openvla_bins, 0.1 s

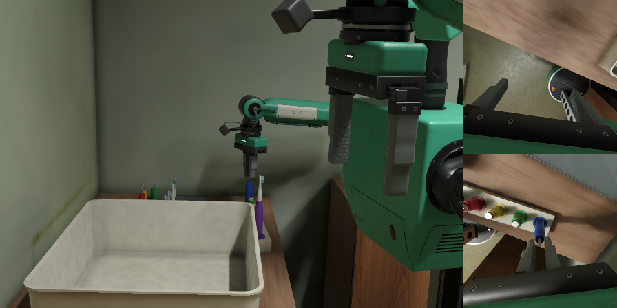R 57 60 1719, -2 97 23, -56 -20 80, 16. L 131 11 543, -2 97 23, -23 -23 95, 110. Base. Camera 606, 2 -97 -23

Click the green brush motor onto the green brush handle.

119 119 131 128 128 128 38 128 128 128 128 128 128 255 128 128 128
